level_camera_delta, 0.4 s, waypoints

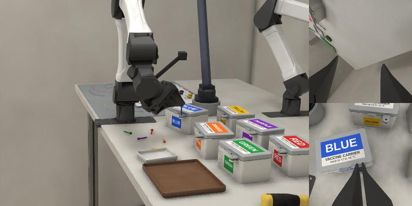R 87 332 1365, 56 74 36, 57 -2 -82, 6. L 592 294 1414, -9 63 -77, 79 51 33, 75. Camera 1283, 1 24 97, 100 -2 0

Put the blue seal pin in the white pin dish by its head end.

R498469481488495501496
